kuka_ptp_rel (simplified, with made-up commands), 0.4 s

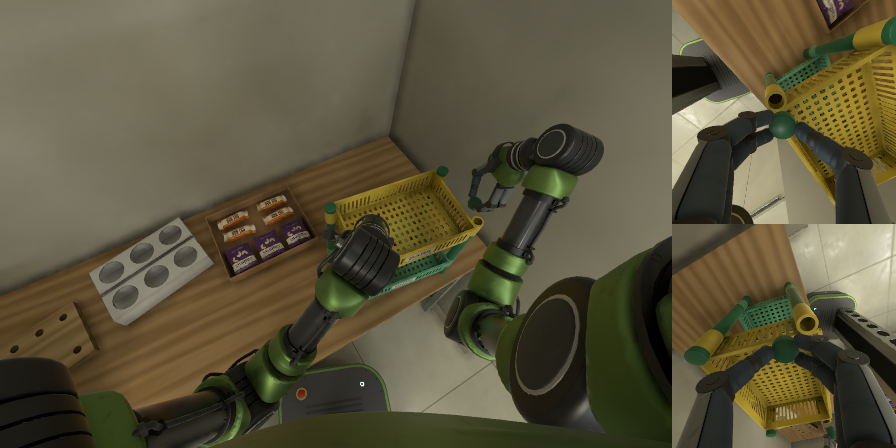R joints 35 15 121 30 -105 162, 472 -411 365, -4 17 -98, -100 -5 3, 21, tips 0 -20 145, 12 18 147, -12 18 147. L joints -59 7 129 -27 -93 -155, 359 -115 363, 13 -6 -99, 92 -37 15, 20, tips 0 19 145, 12 -19 146, -12 -18 146. Torso joints 781. Base. Camera 100 -12 971, 50 -7 -86, -14 -99 0

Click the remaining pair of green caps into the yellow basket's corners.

R: PTP_REL {A1 2.71, A2 -2.43, A3 1.63, A4 1.28, A5 -0.43, A6 -2.45}
R: GRIP(5.5)
L: PTP_REL {A1 1.00, A2 -2.15, A3 0.55, A4 0.48, A5 1.40, A6 -0.34}
L: GRIP(5.9)
